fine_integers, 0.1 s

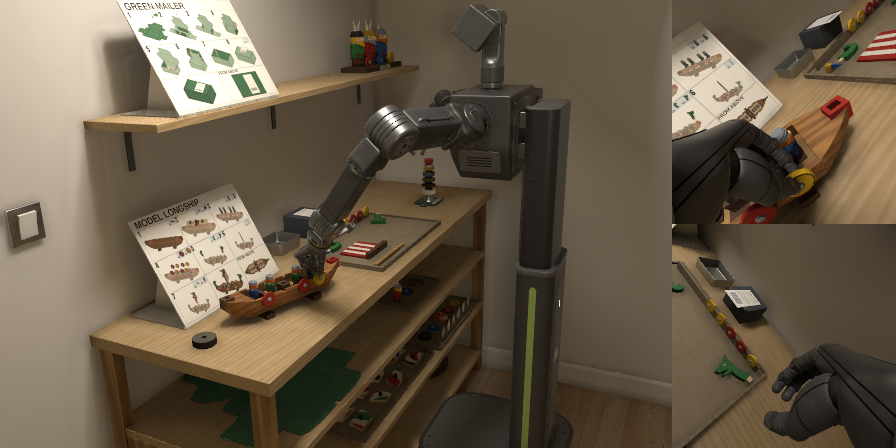R 402 -327 1095, 0 0 -100, 97 25 0, 18, tips 12 24 105, 20 54 105, 5 55 105, -8 34 55, -18 33 50. L 388 431 919, -4 -17 -98, -93 36 -3, 1, tips 13 -32 105, 20 -47 105, 6 -46 105, -9 -36 47, -18 -35 43. Base. Camera -452 1833 1574, 46 -83 -30, -88 -47 -4
40188,-32707,109467,-19158,-24862,16,1807,1242,2382,10477,2010,5440,10510,532,5459,10498,-846,3363,5526,-1825,3259,4956,38813,43115,91946,16981,-24821,1815,147,1270,-3245,10502,1951,-4692,10489,564,-4613,10491,-882,-3590,4677,-1828,-3479,4304,0,0,0

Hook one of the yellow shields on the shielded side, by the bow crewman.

40198,-32715,109459,-19150,-24852,25,1832,1248,2384,10480,2012,5465,10576,531,5418,10497,-848,3366,5541,-1802,3260,4957,38697,42783,91665,17657,-25837,405,0,1263,-4508,10076,1828,-4062,10221,495,-3965,10155,-899,-3611,4636,-1793,-3480,4320,-12,17,0
